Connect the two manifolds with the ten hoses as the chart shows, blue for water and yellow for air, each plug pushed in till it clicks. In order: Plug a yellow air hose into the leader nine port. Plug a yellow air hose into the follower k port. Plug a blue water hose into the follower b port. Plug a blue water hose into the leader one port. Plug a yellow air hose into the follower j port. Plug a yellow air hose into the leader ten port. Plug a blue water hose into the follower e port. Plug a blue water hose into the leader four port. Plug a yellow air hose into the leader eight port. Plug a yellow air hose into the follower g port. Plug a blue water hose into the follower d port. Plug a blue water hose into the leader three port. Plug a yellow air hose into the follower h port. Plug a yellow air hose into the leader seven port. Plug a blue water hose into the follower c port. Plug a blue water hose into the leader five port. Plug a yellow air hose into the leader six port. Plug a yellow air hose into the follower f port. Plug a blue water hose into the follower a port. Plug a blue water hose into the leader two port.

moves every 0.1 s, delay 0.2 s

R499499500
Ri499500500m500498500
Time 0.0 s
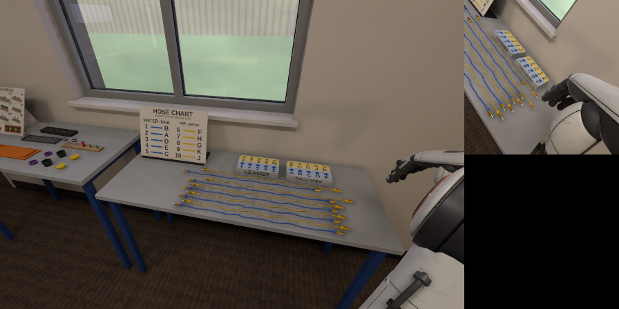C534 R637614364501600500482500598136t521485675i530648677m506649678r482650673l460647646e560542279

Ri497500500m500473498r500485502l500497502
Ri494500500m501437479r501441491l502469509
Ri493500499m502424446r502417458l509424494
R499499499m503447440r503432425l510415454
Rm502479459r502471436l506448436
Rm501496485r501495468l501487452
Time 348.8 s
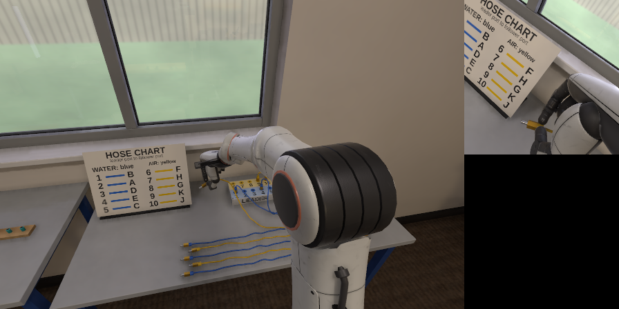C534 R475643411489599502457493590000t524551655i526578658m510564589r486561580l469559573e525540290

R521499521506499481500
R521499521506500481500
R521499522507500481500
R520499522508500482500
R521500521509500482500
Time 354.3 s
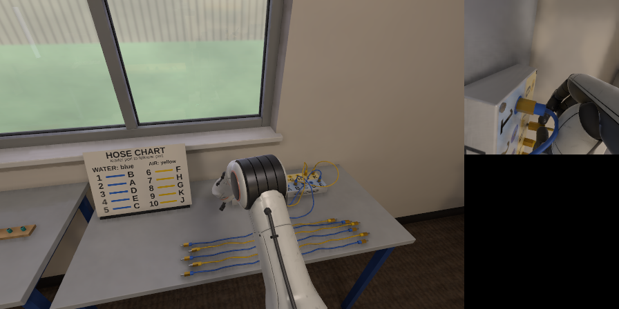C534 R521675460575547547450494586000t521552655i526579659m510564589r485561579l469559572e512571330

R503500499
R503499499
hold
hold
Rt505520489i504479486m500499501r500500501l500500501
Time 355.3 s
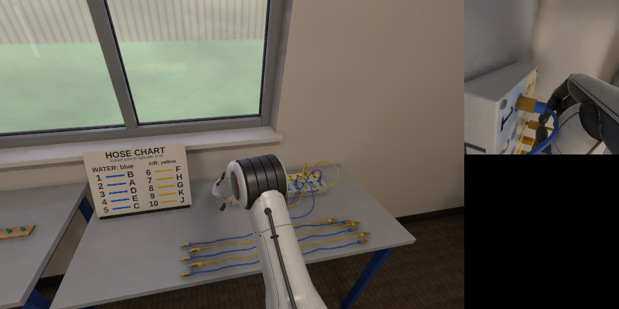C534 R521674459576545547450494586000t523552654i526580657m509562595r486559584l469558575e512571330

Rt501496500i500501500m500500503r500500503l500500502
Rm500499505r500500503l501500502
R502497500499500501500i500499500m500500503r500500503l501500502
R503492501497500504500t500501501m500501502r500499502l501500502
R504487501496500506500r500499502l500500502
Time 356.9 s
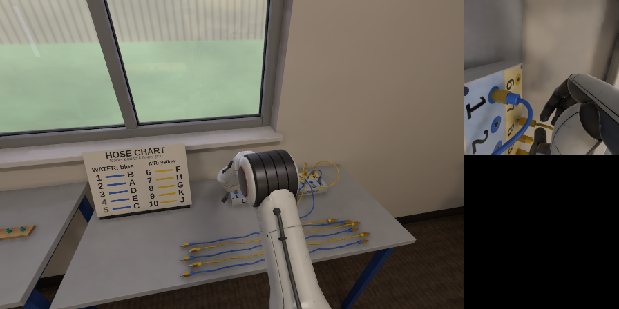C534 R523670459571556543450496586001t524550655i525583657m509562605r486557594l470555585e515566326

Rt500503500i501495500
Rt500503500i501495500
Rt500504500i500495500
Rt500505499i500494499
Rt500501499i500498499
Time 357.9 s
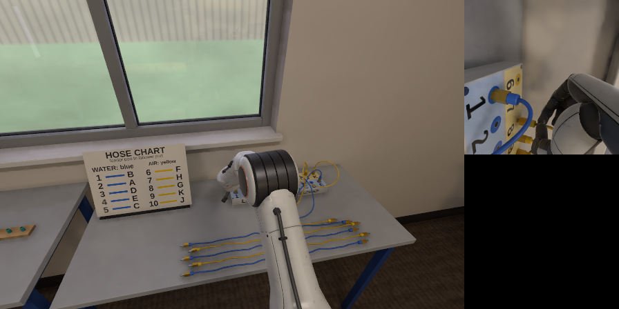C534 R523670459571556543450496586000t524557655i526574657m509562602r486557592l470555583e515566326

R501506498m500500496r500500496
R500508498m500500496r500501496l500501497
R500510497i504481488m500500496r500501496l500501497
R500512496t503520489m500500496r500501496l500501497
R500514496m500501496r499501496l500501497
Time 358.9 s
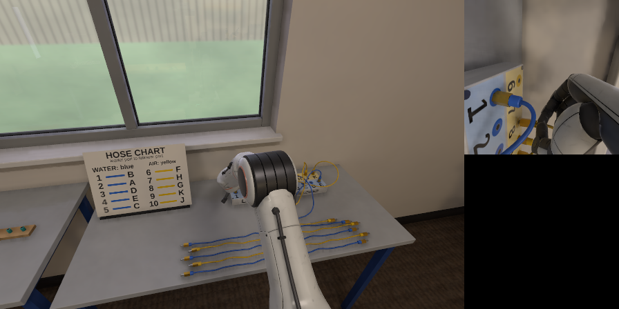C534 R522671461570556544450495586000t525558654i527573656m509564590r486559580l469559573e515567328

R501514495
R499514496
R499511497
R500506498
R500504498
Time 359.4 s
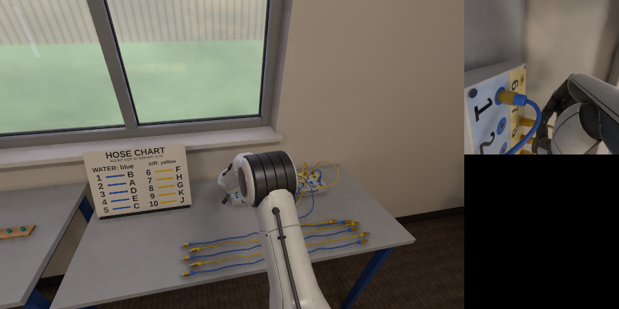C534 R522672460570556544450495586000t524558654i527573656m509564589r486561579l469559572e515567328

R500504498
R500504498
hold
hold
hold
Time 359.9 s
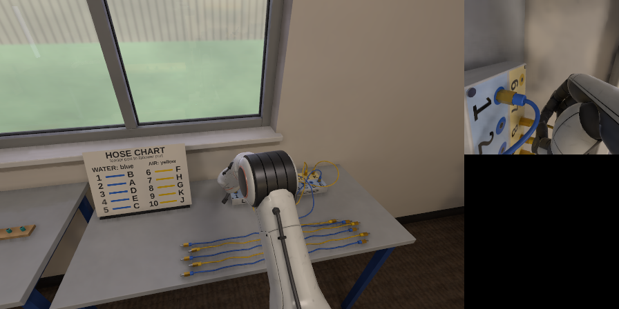C534 R523672460571556544450496586000t524558654i527573656m509564589r486561579l469559572e515567327

hold
hold
hold
R500501498
R499499498t502515491i503486490m500499502r500500502l501499502
R496496496t501502497i500499497m500501505r500496504l501499504
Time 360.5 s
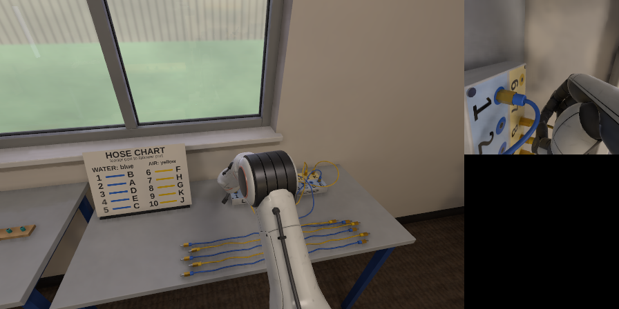C534 R523672460571556544450496586000t524558654i527573656m509564589r486561579l469559572e515567327

R492492493t500489500i498513500m500498512r500498507l500499507
R485485490t500486501i498515501m500499507r500498511l501497509
R480478488t500487501i498513500m500500504r500499509l501498507
R482478487i499505501m500500503r500499506l501498504
R485479488t500499500i500501500m500500503l500500502
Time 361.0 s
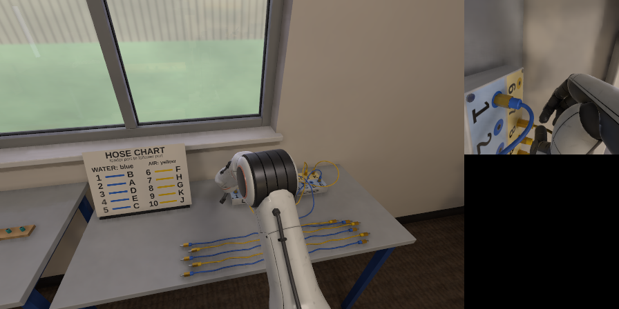C534 R519669457571556544450496586003t525549654i525584656m509562599r486558588l469557580e514564324

R486473486i500499500m500500503
R487469480m500500503
R493470471
R500477465m500500502
R505485469m500500502
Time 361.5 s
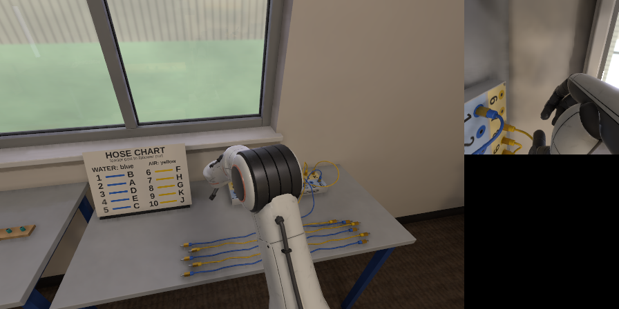C534 R510655449571556544449496586011t525544655i525590657m509563603r486557594l469556584e513556315

R506492477
R504497488
R502499496
hold
hold
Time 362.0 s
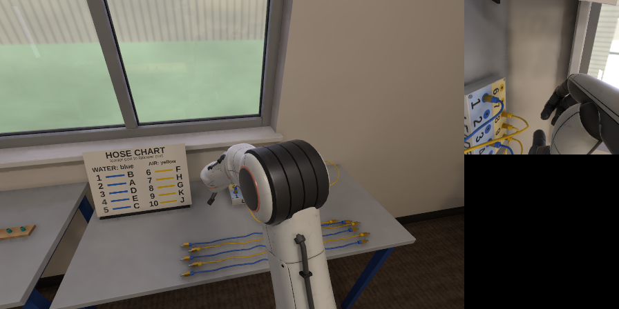C534 R511648436570556544449496586010t525544655i525590657m509562606r486557594l469556584e515547303

hold
B500499500
B500490500
B500475500
B499459500
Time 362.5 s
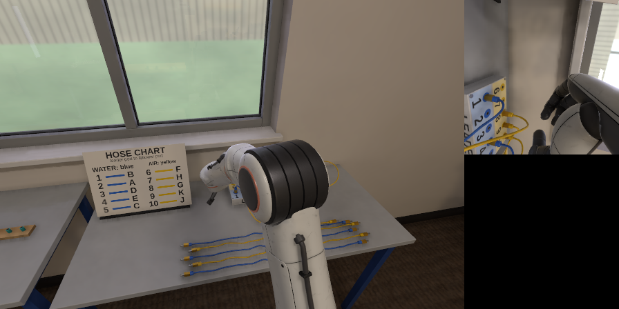C534 R511648436571556544450496586010t525544655i525590657m509562606r486557594l469556584e515547303

B499450500
B499447500
B499451500
B499461500
B499475500
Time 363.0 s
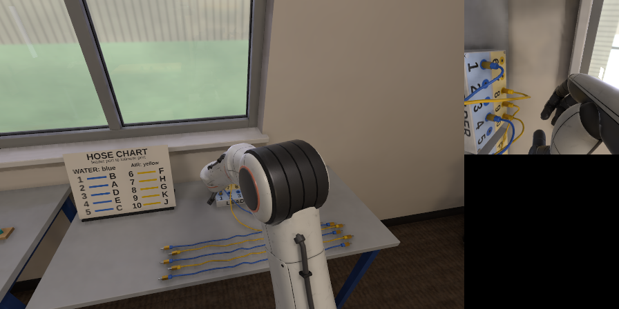C534 R512648436571556543450496587010t525544655i525590657m509562606r486557594l469556584e518547304

hold
hold
hold
hold
hold
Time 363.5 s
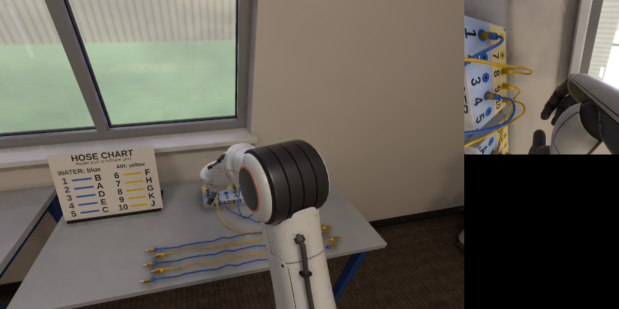C534 R511648436571556544450496586010t525544655i525590657m509562606r486557594l469556584e515547303

hold
hold
R509496493500501501500
R517492487501503502500
R519492485503507506500
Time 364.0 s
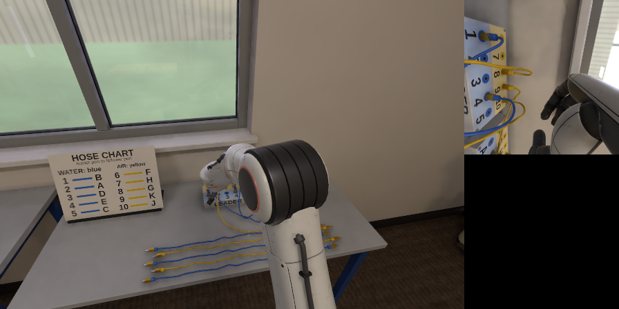C534 R511648435571556543450496586010t525544655i525590657m509562606r486557594l469556584e515547303

R517496487504512510500
R516498489504514511500
R515498489504514511500
R515498489504514510500
R514498489505514510500
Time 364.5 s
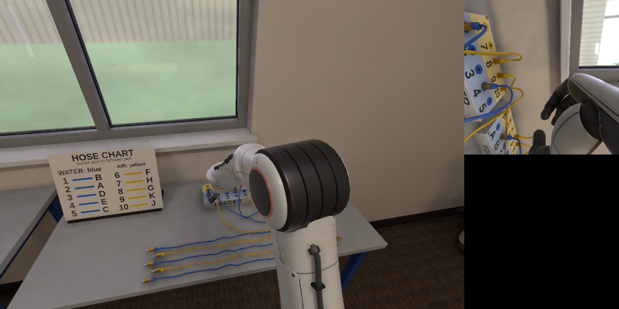C534 R521646428568564535468484593010t525544655i525590657m509562606r486557594l469556584e519544298

R513499489505514510500
R513499489505514510500
R513499490505514510500
R512499491506514509500
R512498491506514509500
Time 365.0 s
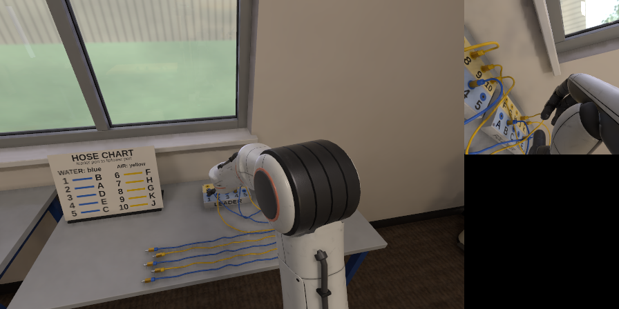C534 R527646423562574525494473596010t525544655i525590657m509562606r486557594l469556584e520543296

R512499491506514509500
R512499491506514509500
R511500491506514509500
R511499491506515508500
R511499491506515508500
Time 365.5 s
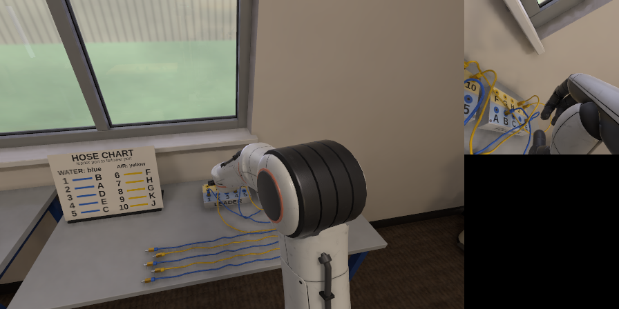C534 R533647417552583519528463588010t525544655i525590657m509562606r486557594l469556584e521542295

R511499491506514508500
R511499491507514508500
R510499491507515507500
R510500491507515507500
R510500491507514507500
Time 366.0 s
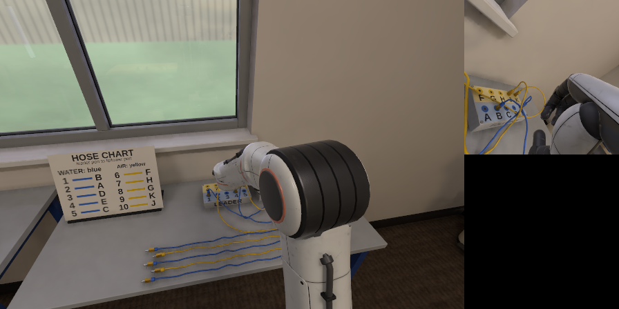C534 R538647413542589517557459571010t525544655i525590657m509562606r486557594l469556584e521542294

R510500491507515507500
R510499492507515506500
R510500491506515506500
R510501491506515506500
R510501491507515506500
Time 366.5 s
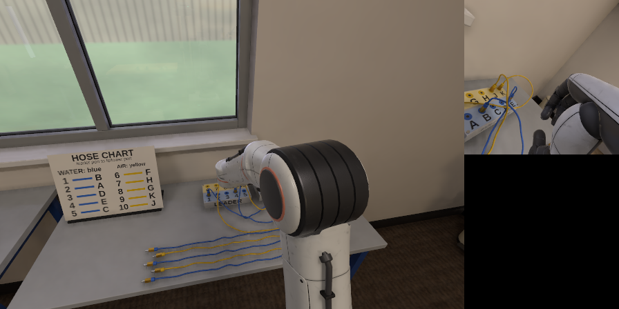C534 R543647409535592519579460546010t525544655i525590657m509562606r486557594l469556584e521542295

R510501492507515506500
R510501492507516505500
R509502491507516505500
R509503491507516505500
R509504492507516504500
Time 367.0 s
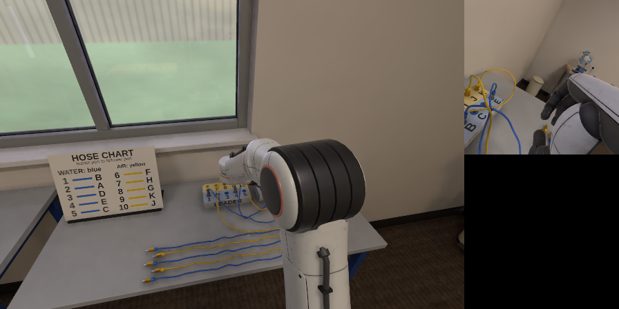C534 R548648405530593522592466519010t525544655i525590657m509562606r486557594l469556584e522543297

R509505493507516504500
R509505492506516504500
R509505492506516503500
R508507493506516503500
R507508493506517503500
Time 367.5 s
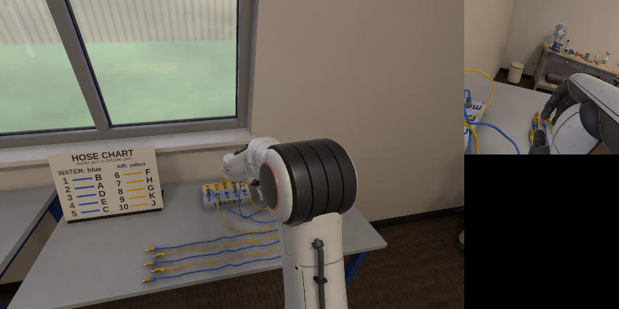C534 R553651401529592526595474483010t525544655i525590657m509562606r486557594l469556584e522545301

R507508494506517502500
R507509494505517502500
R507510494505517502500
R506511495506516501500
R505512495506517501500
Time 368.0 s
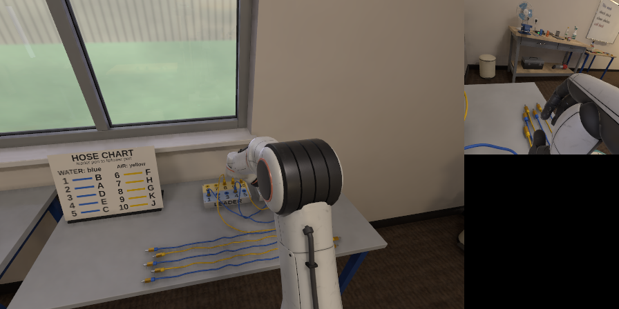C534 R557656397534590527585483451010t525544655i525590657m509562606r486557594l469556584e522549307

R505511495505517501500
R505512495505517501500
R505513496505517501500
R505513496504517500500
R506513497504517500500
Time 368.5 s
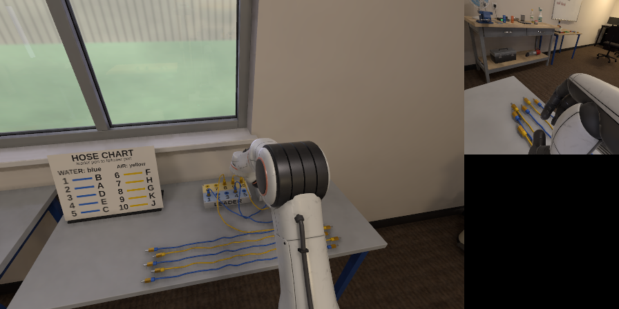C534 R560663395541588524565491424010t525544655i525590657m509562606r486557594l469556584e522554316

R505514497505517500500
R505515498504517499500
R506515498504517499500
R506517498504516499500
R508517499503511500500
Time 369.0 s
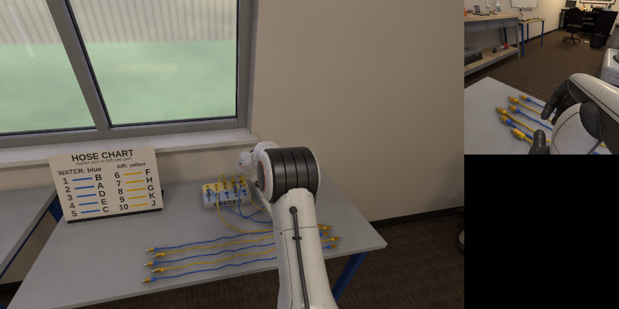C534 R563671394549586516536497407010t525544655i525590657m509562606r486557594l469556584e524563325

R508516500501505500500
R506509500
hold
R500499499
hold
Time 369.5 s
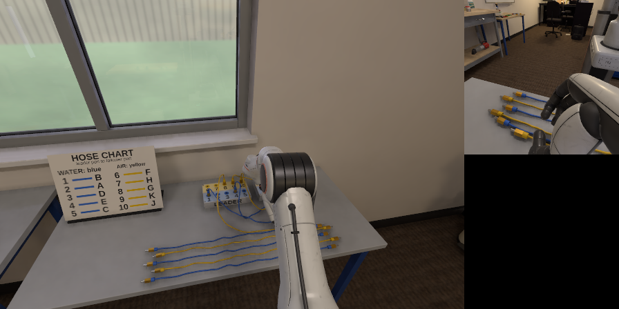C534 R566678393552585511522500403010t525544655i525590657m509562606r486557594l469556584e527570331

hold
hold
R507507503500502500500
R513515507500503500500
R516519507500503500500
R514517505
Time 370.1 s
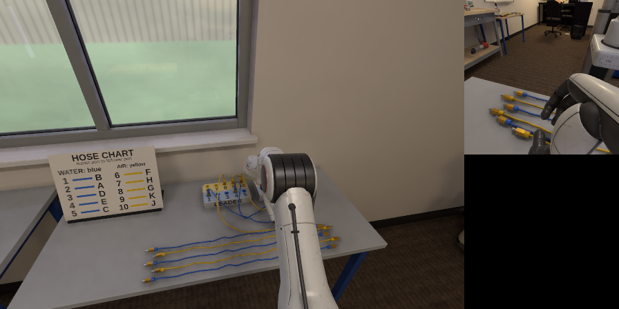C534 R568680394552585511521500402010t525544655i525590657m509562606r486557594l469556584e527571333

R512515503501501501500
R509513501
R505510500
R503508499
R501504499
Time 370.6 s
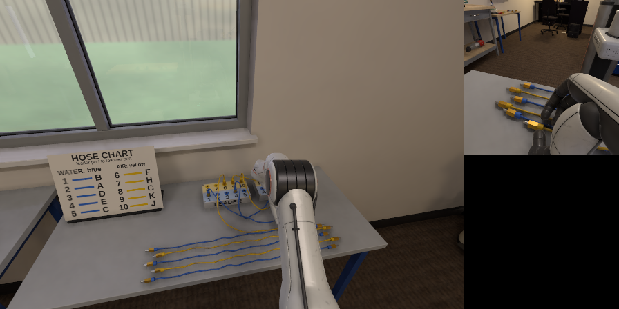C534 R574689397552585509518500402010t525544655i525590657m509562606r486557594l469556584e531579338

hold
hold
hold
hold
Rt500504500i501495500
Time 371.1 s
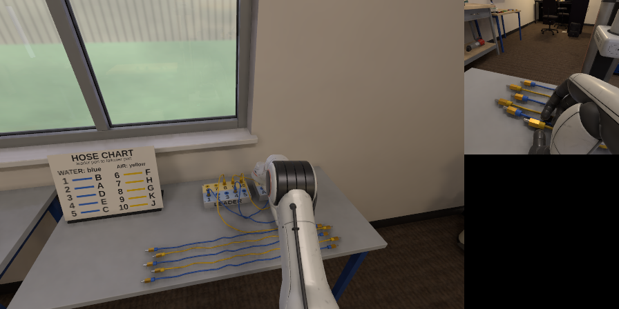C534 R575691397552585510518500402010t525544655i525590657m509562606r486557594l469556584e531580338

hold
Rt500504500i501495500
Rt500503500i500495500
Ri500495500
Rt500503500i501495500
